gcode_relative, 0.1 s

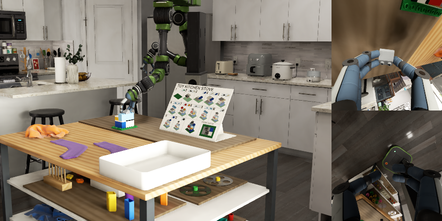R 345 -175 1121, 0 0 -100, -79 -62 0, 21, tips 0 -19 129, 12 18 131, -12 18 131. L 190 689 955, 44 17 -88, 33 88 34, 26, tips 0 20 144, 12 -23 146, -12 -23 146. Base. Camera -858 3006 1410, 31 -94 -18, -95 -31 0

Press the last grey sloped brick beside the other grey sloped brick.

T1 G91 G1 X0.0 Y0.0 Z0.0 A0.0 B0.0 C0.0 S20.5
T2 G91 G1 X-3.5 Y6.5 Z5.4 A2.8 B-2.2 C4.5 S10.5
